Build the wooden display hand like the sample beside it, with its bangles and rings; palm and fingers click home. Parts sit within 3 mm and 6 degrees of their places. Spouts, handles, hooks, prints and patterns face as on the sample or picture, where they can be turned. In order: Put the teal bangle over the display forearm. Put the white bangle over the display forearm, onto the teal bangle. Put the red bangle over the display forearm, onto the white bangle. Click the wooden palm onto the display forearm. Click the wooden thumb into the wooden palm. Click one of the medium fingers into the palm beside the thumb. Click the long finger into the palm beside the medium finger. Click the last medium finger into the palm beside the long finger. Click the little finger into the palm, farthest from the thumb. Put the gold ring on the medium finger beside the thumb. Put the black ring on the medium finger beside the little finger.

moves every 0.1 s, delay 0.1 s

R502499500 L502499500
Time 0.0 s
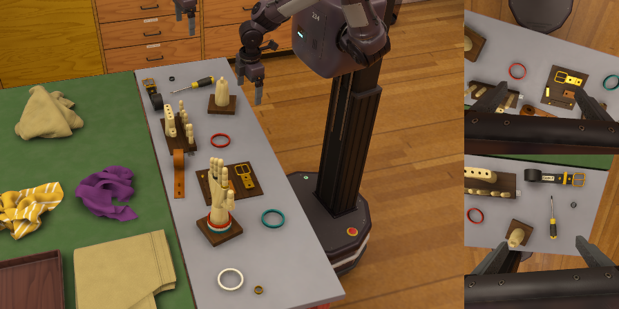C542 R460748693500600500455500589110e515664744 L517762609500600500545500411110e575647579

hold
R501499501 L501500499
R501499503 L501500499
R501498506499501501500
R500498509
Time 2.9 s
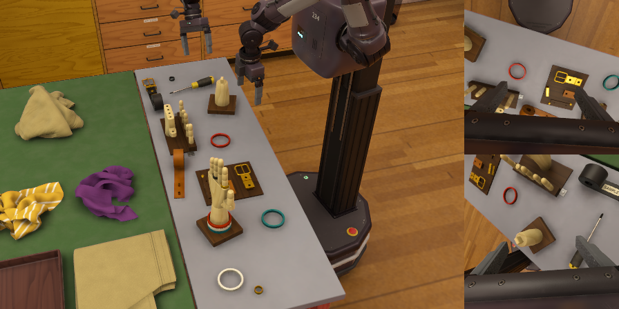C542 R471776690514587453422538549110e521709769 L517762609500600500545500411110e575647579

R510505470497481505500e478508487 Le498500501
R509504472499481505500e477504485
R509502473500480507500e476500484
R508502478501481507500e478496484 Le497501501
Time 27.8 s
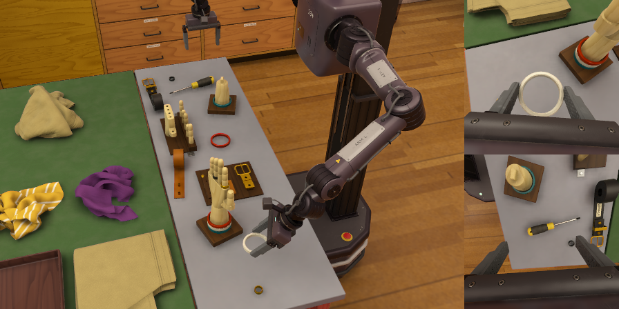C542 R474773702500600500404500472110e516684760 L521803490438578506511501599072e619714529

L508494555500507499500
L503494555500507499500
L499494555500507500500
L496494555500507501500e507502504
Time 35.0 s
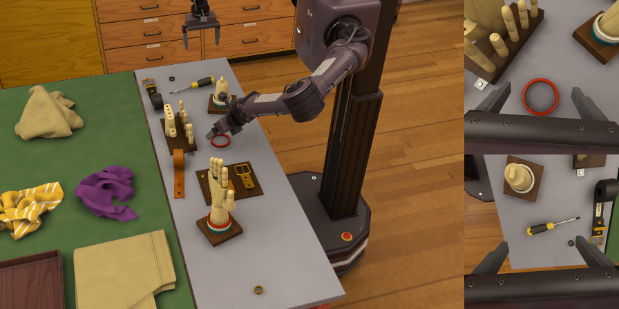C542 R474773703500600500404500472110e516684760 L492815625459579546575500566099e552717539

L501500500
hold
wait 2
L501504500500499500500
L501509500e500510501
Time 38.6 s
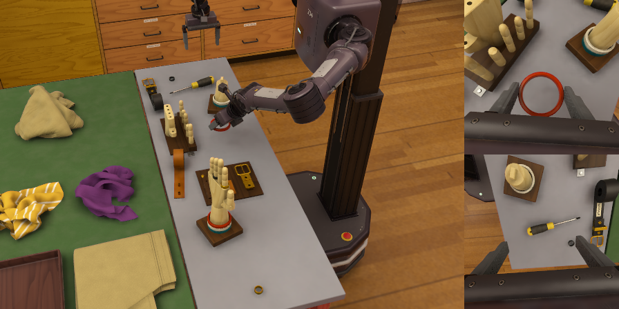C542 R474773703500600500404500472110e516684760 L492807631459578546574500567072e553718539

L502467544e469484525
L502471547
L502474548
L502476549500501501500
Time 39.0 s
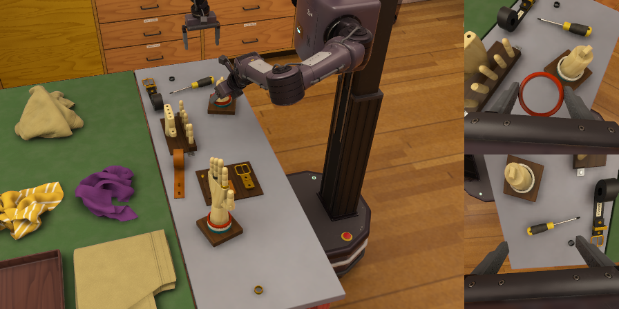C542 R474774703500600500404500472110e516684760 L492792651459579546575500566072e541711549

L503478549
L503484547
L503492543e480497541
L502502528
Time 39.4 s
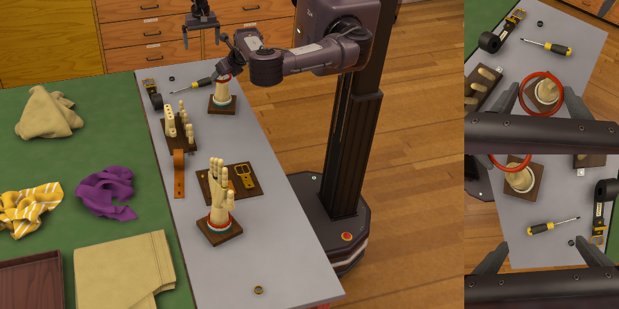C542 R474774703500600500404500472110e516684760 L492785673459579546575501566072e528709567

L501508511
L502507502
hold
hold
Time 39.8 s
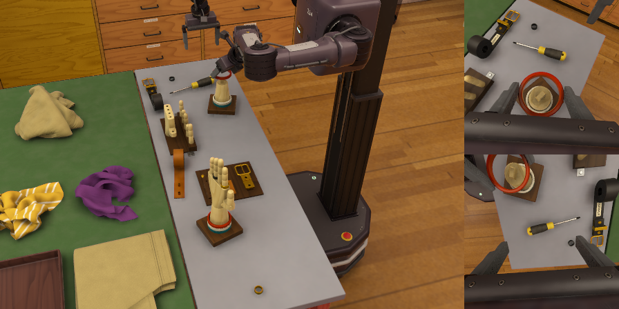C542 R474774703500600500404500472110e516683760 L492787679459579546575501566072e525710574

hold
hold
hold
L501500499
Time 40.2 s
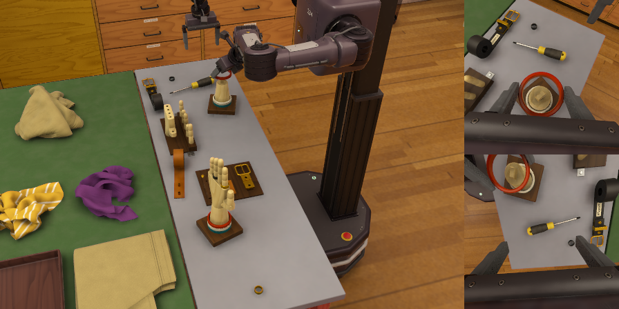C542 R474774703500600500404500472110e516683760 L493787679459579546575501566072e525710575

L501502499501501499500
L502506500
L502510500500500500500
L501519500
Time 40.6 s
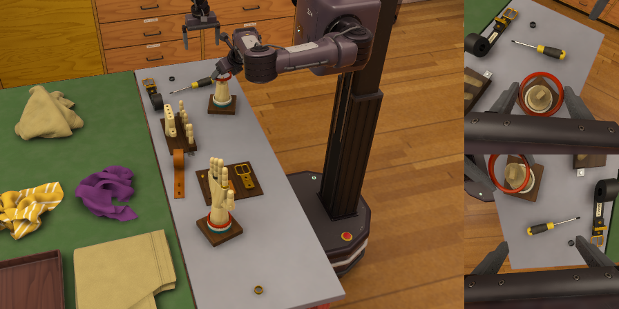C542 R474773703500600500404500472110e516683760 L493789679460579547576499565072e525711574

L501528499
L501534499
L502535499
L502530499
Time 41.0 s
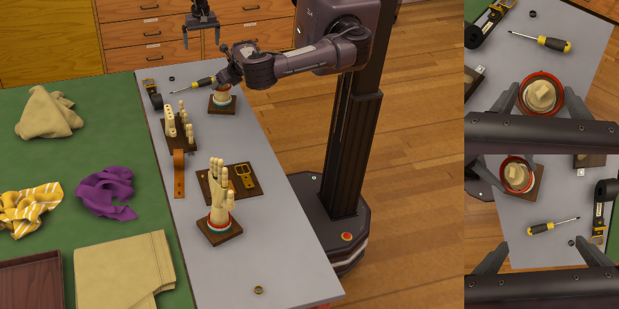C542 R474774703500600500404500472110e516683760 L492803679460579547576500565072e525718576

L501523499
L501516499
L502510499500500500523
L501505499
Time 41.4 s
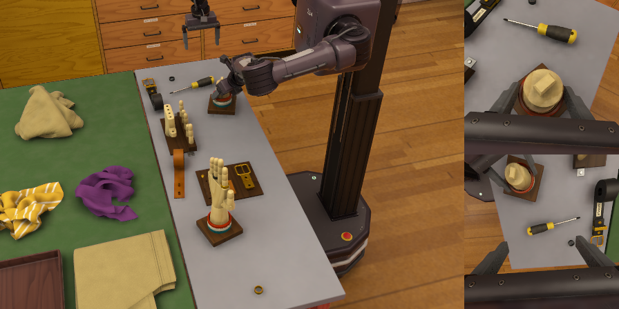C542 R474774703500600500404500472110e516683760 L493812679460579547576500565072e525724577

hold
hold
hold
hold
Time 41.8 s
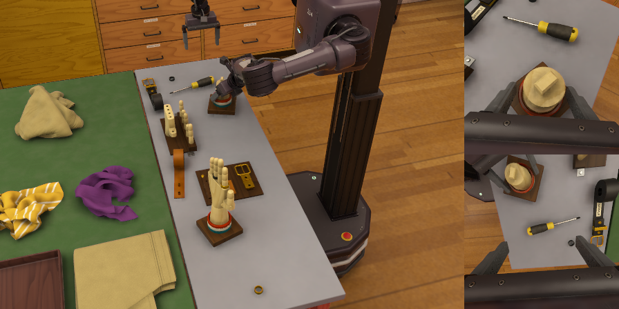C542 R474774703500600500404500472110e516683760 L492813679460579547576500565088e525725577

hold
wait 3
R499501493 L504494497
R495503485 L507488493
R490507472 L510481484
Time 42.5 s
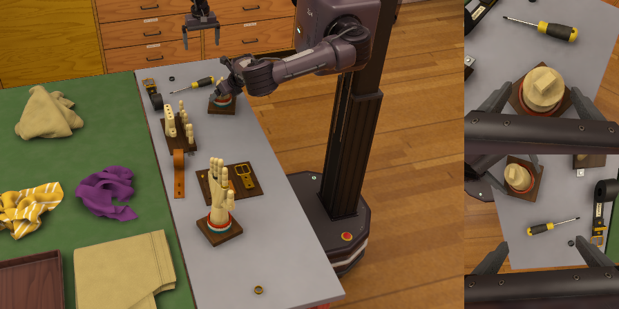C542 R473774702500600500404500472110e515683759 L493812679460579547576500565095e525724577

R486510461 L514475476500498500500
R483512453 L516473466499494499500e509478474
R481513450500500500460e470508455 L516474460498490498500
R481513450500500501460e472512454 L514478456498487498500
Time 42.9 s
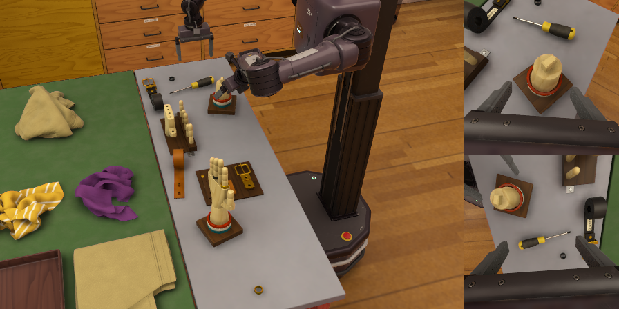C542 R467778686501600500404501472110e505682744 L499802668459579545573500569095e528717567

R482513451499500501460e477511452 L513483453497486497460
R481513450 L512486451497485497460
R481514450500500501460 L511489449497485497460
R481513450500500501470 L510493447497484496500
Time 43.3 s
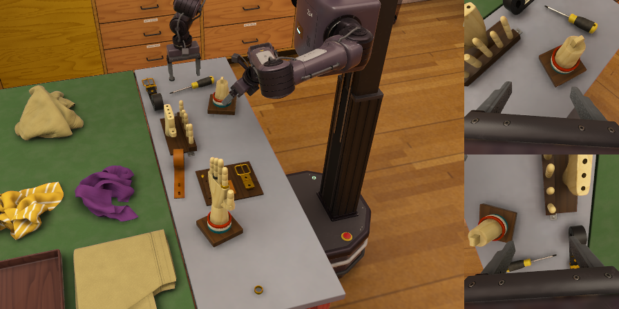C542 R458785664501600500404501472081e495686723 L504794648454582533557500582095e536710554

R481513451 L509495447498484496500
R482514455 L508496448498485496500e532491472
R485514461 L508497448498485496460e536493473
R490513474 L508498448498485496469e539496474
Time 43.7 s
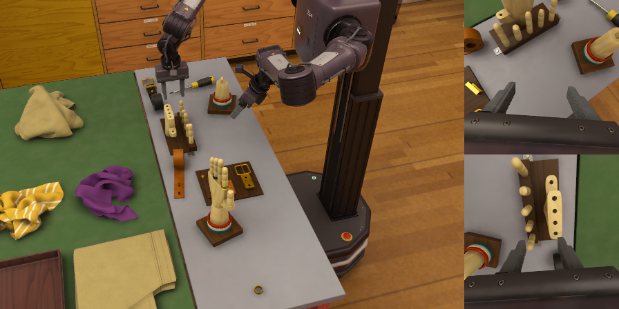C542 R450792642500600500404501472051e492694698 L509792625453586519536499593077e550706541

R495510487 L509498448498485496500e543498476
R498505497 L509498450499486496500e544498479
L508498451499487496500e547503482
L507499455499491497500e550506486
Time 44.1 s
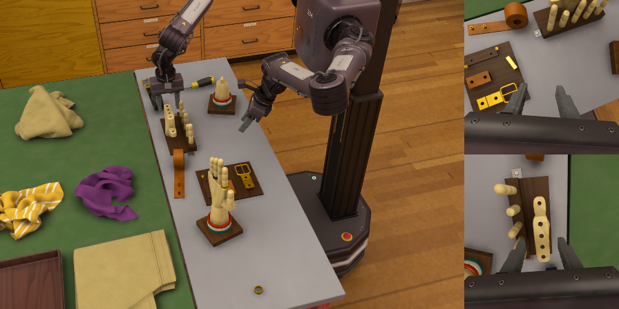C542 R447796633500600501404500472051e493699687 L512791601455589507514499599046e570704530

Re501501497 L506502461499496499500e547509489
L505504474e533508494
R500499501 L503506486499499500500
L501505495
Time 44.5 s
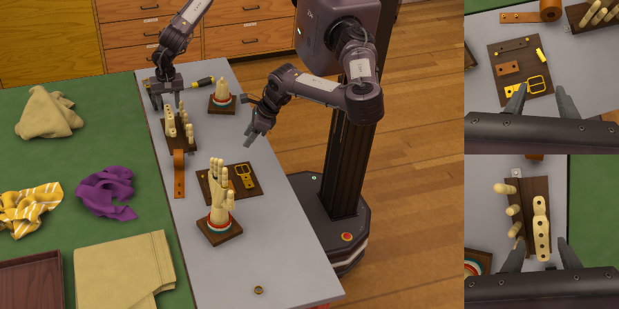C542 R447796633500600500404500472051e493699688 L515792584457590503506499600046e590708526

hold
hold
hold
R502499501
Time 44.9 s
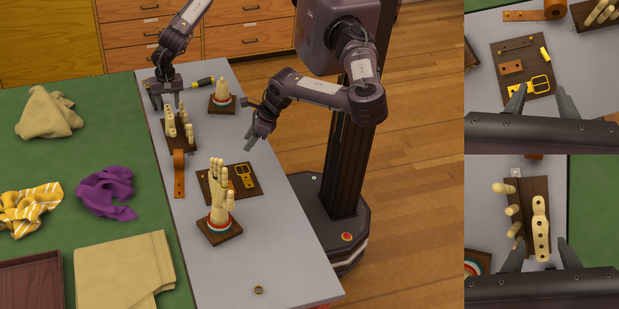C542 R447796634500600500404500472051e493699687 L515793582457590502505500600046e591708526

hold
R501500503 L500499502
R501500504 L499499504
hold
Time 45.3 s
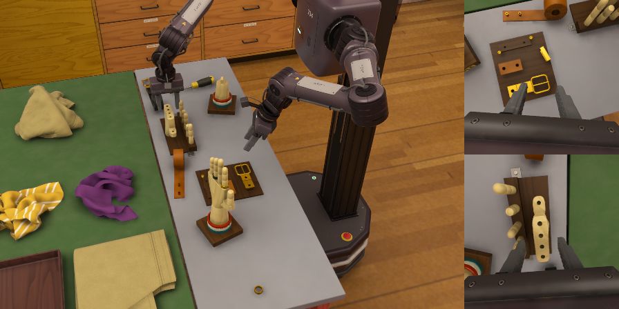C542 R447796634500600500404500472051e493699688 L515793583457590502505500600046e591708526

hold
hold
R502505501
R502512501499500500500
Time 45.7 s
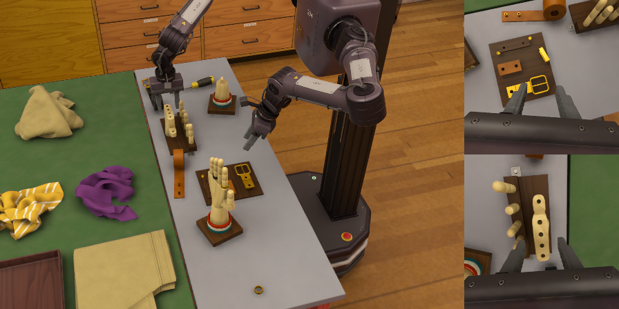C542 R447797634500600500404500472051e493699688 L515793583457590502505500600046e590708526

R501519501
R500523501
R501520501
R502512501e500514496
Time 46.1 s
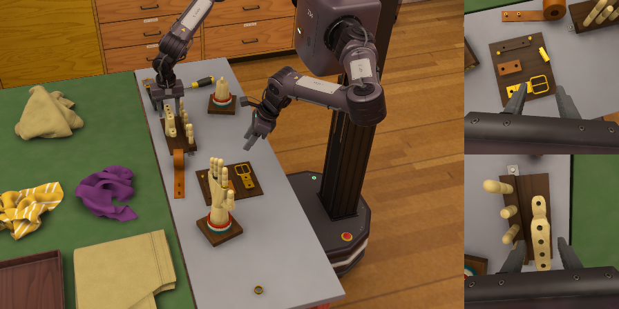C542 R447805634500600500404500472051e493705687 L515793583457590502505500600046e590708526

R501504501e500510497
R501501502
hold
R501499501500500500460
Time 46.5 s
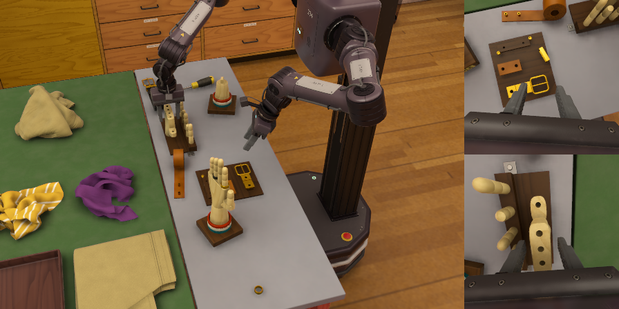C542 R447808634500600500404500472051e492708687 L515793583457590502505500600046e590708526

R501499501500500500460 L501499501
R502499501500500500460
hold
R501499502500500500460
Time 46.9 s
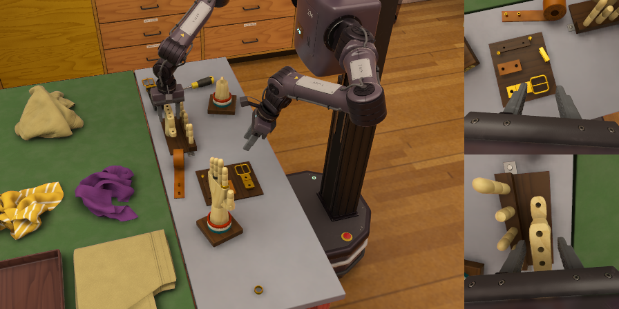C542 R447808634500600500404500472049e492708687 L515793583457590502505500600046e590708526

R501499502500500500466
hold
hold
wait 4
R501493502
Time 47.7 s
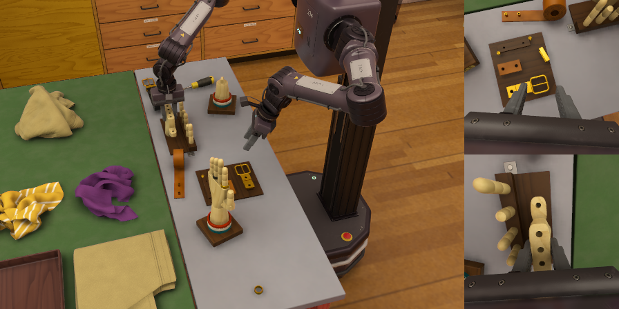C542 R447808634500600500404500472027e492708687 L515793583457590502505500600046e590708526

R501486502
R501477502
R502471503
R504463508500501500500
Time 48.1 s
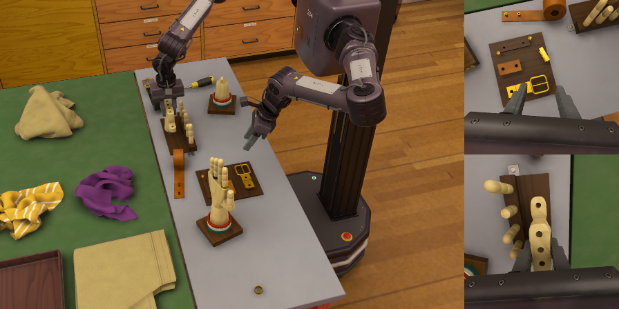C542 R447801634500600500404500472027e492705688 L515793583457590502505500600046e590708526

R507458514500503500500
R511460526499505500500
R516467536500507499500
R519475543500508499500e503482545
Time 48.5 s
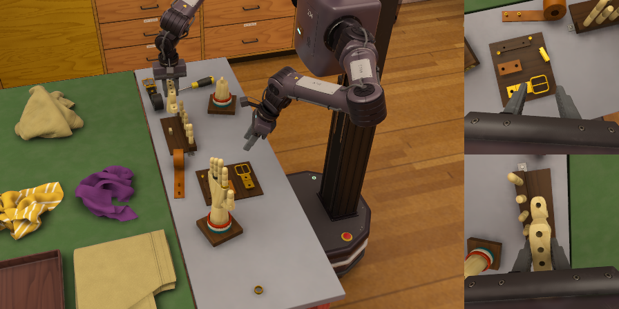C542 R450784642499600499403499478027e492694699 L515793583457590502505500600046e590708526

R522481546500508500500e506486549
R527484544500508500500e511484547
R532484540500509499500e515483543
R539484534500509499500e516488540
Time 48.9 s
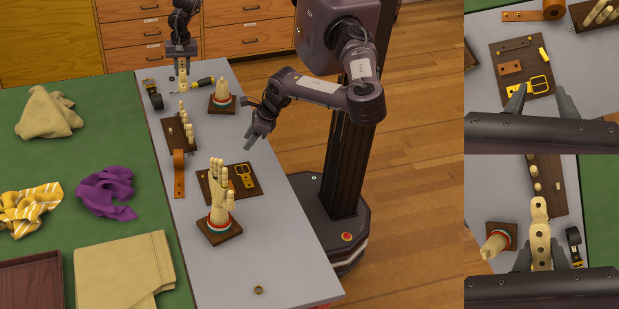C542 R460776661499600499401499490027e495686722 L515793583457590502505500600046e590708526

R543485529501508500500e518488535
R546486523501508500500e519487529
R548488518500508499500e517492526
R546495515500506499500e513500523
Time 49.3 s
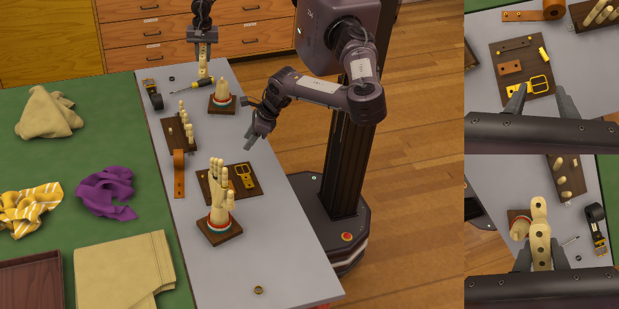C542 R479769673499600499400499503027e503680739 L515793583457590502505500600046e590708526

R540502513500503499500e509504517
R526508508
R512511504
R504508501
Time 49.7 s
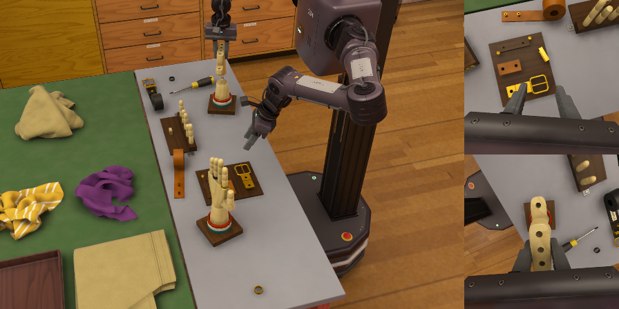C542 R493771678500600499400500507027e507681748 L515793583457590502505500600046e590708526

hold
hold
hold
hold
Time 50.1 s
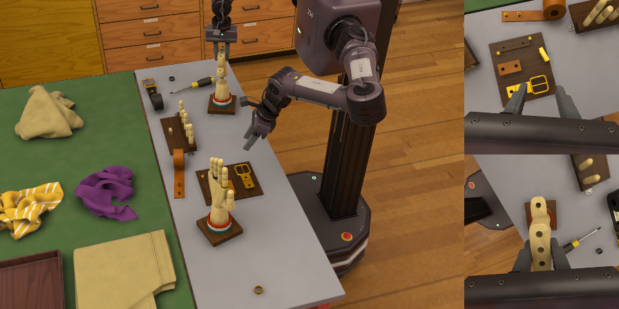C542 R494772678500600500400500507027e507682748 L515793583457590502505500600046e590708526

R501499501
R501500500
R501501499
R501504499
R501508499
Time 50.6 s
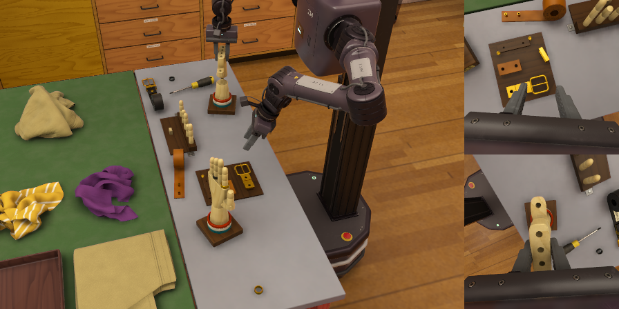C542 R494773678500600500400500507027e507682747 L515793583457590502505500600046e590708526

R501511500
R501513501
R501515501
R501515501
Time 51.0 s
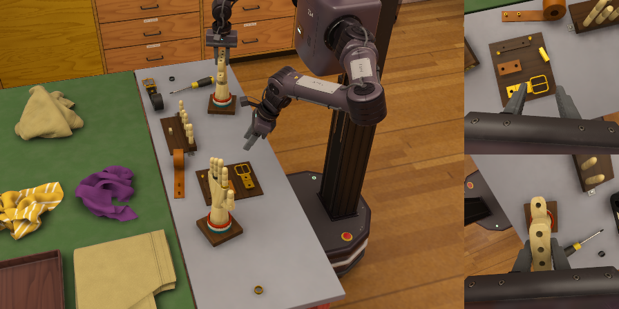C542 R494778677500600500400500507027e505684746 L515793583457590502505500600046e590708526

R501514501
R501515501
R501517501
hold
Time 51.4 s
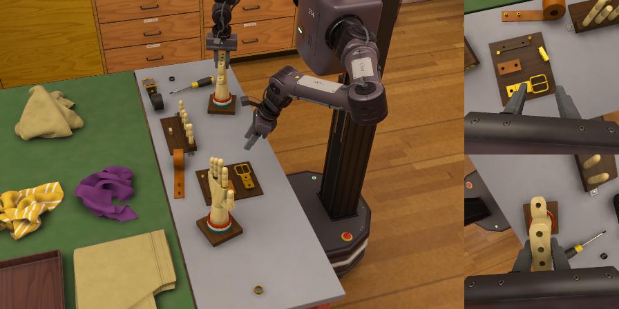C542 R494780677500600500400500507027e504685746 L516793583457590502505500600046e590708526

hold
hold
hold
R501513501
R501509501e499500497
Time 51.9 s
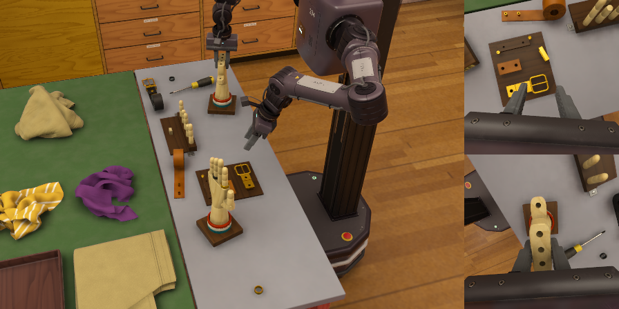C542 R494780677499600500400499507027e504686746 L516793583457590502505500600046e590708526

R501504501
R501500501500500499524
hold
hold
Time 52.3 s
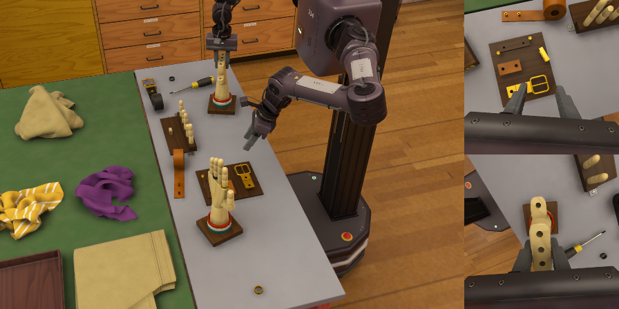C542 R493780677500600500400500507027e504685746 L515793583457590502505500600046e590708526

hold
hold
hold
R502498501
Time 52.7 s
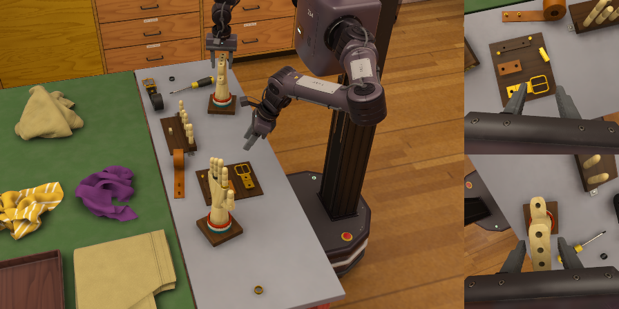C542 R493781677500600500400500507051e504685746 L515793583457590502505500600046e590708526

R502493501
R501485500
R500473498
R500463494e509478496
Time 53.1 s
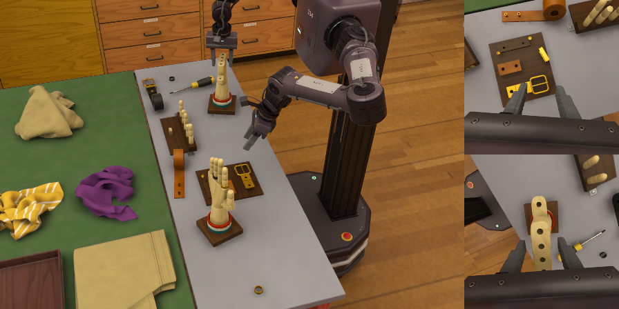C542 R494777677500600500400500507051e505684746 L515793583457590502505500600046e590708526

R500460484500498500500e508469484
R499465472500495500500e501472473
R498482460501494500500
R496500453500494500490
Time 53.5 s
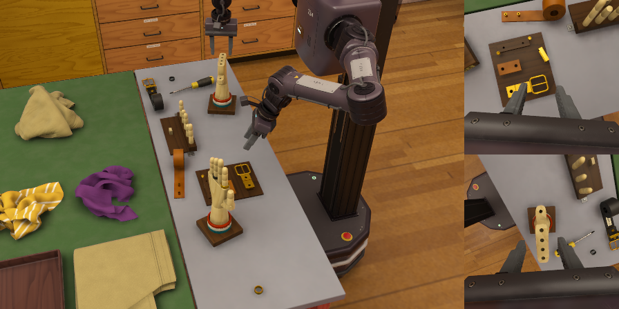C542 R493761670500600499400500503051e508672741 L515793583457590502505500600046e590708526

R491511452500494500500
R486515455500493500500
R480517459499493500500e489506453
R473517463499493501500
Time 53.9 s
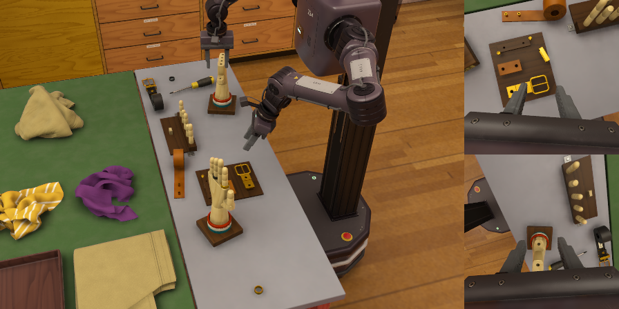C542 R489764649501600501400501493051e501672719 L515793583457590502505500600046e590708526

R466517468499493501500
R463520474499494501500
R465528479499494501500
R470536484499494501500
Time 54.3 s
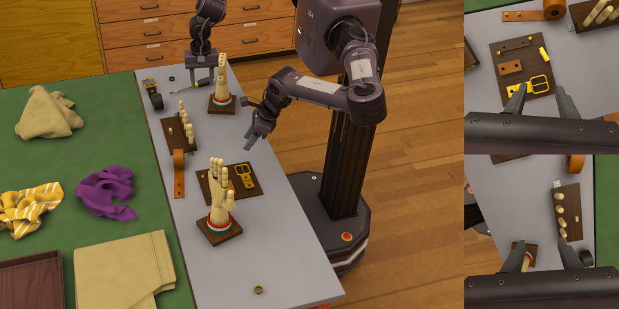C542 R476772633501600500401501483047e498677700 L515793583457590502505500600046e590708526

R478543490500494501500e495526472
R486547494500494501500
R492546497499496501500
R495542501499498501500e493533492
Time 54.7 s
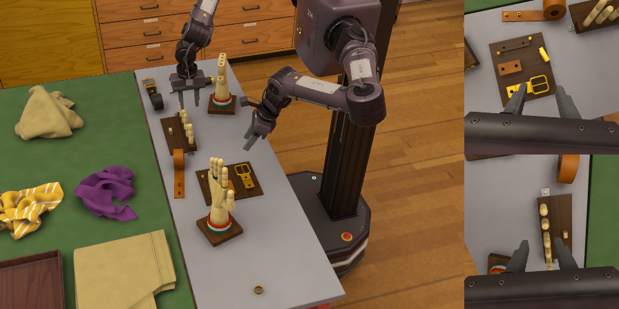C542 R466791626501600500404501474041e496688688 L515793583457590502505500600046e590708526

R497530502e495527495
R500518502
R501508502
hold
